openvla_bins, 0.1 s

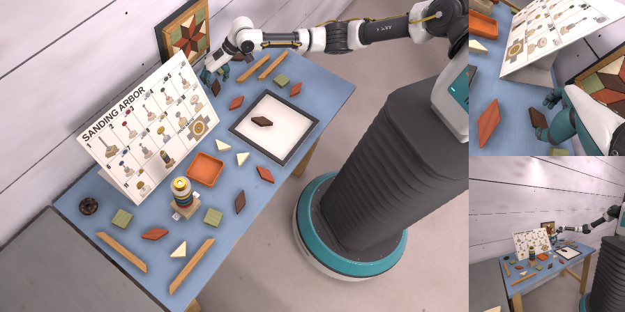R -67 -282 1288, -2 48 88, -93 31 -20, 47, tips 15 16 125, 24 77 126, 7 78 125, -10 40 66, -21 39 59. Base. Camera 1051, 3 -48 -88

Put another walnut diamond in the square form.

127 128 129 128 128 128 125 128 128 128 128 128 128 128 128 128 128 128 128 128 128 128 128 128 128
